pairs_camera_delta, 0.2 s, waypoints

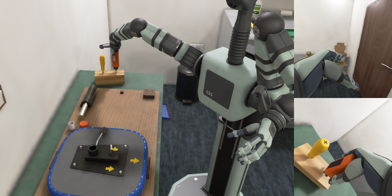R -207 -254 1770, -1 82 57, -12 -57 81, 53, tips 12 -3 105, 18 62 106, 4 63 105, -10 62 102. L 233 123 738, -89 41 21, 4 -37 93, 81, tips 13 10 103, 18 -89 104, 3 -89 105, -11 -90 102. Base. Camera 992, 2 -82 -58

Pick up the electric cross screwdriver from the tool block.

R: position x=+0 y=+1 z=+0 rotation rx=-0.1 ry=+0.0 rz=+0.0 grip=-27 thumb thumb_x=+1 thumb_y=+25 thumb_z=+0 index index_x=+0 index_y=-11 index_z=-3 middle middle_x=+0 middle_y=-5 middle_z=-2 ring ring_x=+0 ring_y=-3 ring_z=-1 | L: position x=+0 y=+0 z=+0 rotation rx=+0.0 ry=+0.0 rz=+0.1 | base forward=+0 left=+0 turn_left=+0.0
